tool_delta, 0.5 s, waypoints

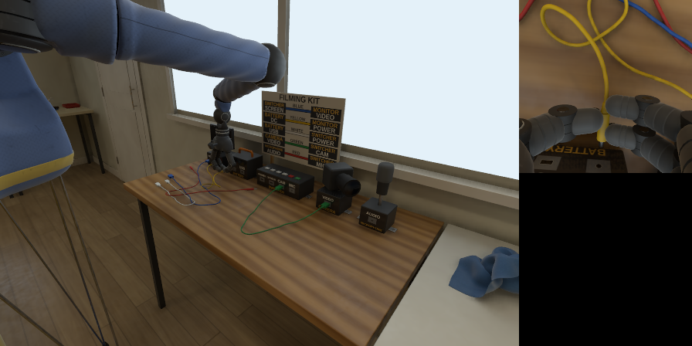R -178 497 1234, -4 100 -1, -76 -3 65, 1, tips 0 -14 159, 15 9 161, -15 10 161. Base. Camera 540, 0 38 92, 100 1 0

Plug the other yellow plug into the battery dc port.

R488497507502500500499t500516489i500487491m500486492 B500500501
